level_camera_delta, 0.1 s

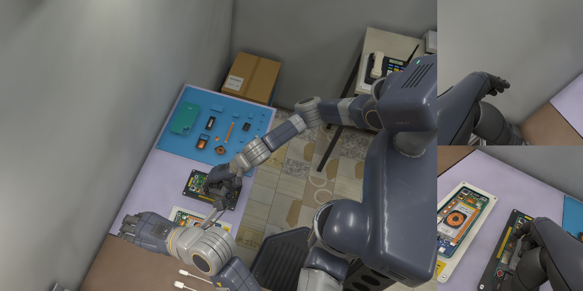R 48 1179 571, 5 95 -31, -94 15 31, 48, tips 15 3 124, 15 90 125, 6 43 74, -10 40 66, -22 39 59. L -119 871 319, -23 97 12, 85 26 -46, 96, tips 15 12 123, 21 -106 124, 4 -106 125, -12 -107 122, -28 -104 102. Base. Camera 2029, 3 84 55, 100 -4 0

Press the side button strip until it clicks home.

R503510500500500499501t501500500i500500500m500500500r500500499l500500500 L500500500 B500500500
